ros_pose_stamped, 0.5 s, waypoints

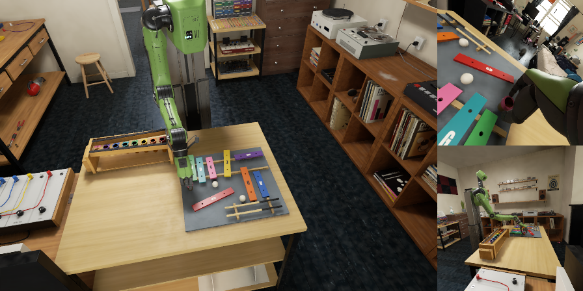R 623 -224 52, 0 0 -100, 99 -17 0, 24, tips 15 20 124, 15 74 126, 6 44 74, -10 40 66. Base. Camera 1396 -361 981, -69 26 -68, 38 93 -3
pose: {position: {x: 0.6234, y: -0.2243, z: 0.0517}, orientation: {x: 0.764, y: 0.645, z: -0.001, w: 0.000}}
gripper: {position: 0.0244}
thumb: {thumb_x: 0.0148, thumb_y: 0.0195, thumb_z: 0.1241}
index: {index_x: 0.0148, index_y: 0.0744, index_z: 0.1256}
middle: {middle_x: 0.0064, middle_y: 0.0436, middle_z: 0.0738}
ring: {ring_x: -0.0097, ring_y: 0.0400, ring_z: 0.0658}
base: {forward: 0.0000, left: 0.0000, turn_left: 0.000}

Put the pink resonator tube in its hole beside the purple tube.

pose: {position: {x: 0.6234, y: -0.2245, z: 0.0517}, orientation: {x: 0.764, y: 0.646, z: 0.000, w: 0.000}}
gripper: {position: 0.0134}
thumb: {thumb_x: 0.0149, thumb_y: 0.0243, thumb_z: 0.1242}
index: {index_x: 0.0150, index_y: 0.0649, index_z: 0.1252}
middle: {middle_x: 0.0063, middle_y: 0.0437, middle_z: 0.0740}
ring: {ring_x: -0.0098, ring_y: 0.0402, ring_z: 0.0654}
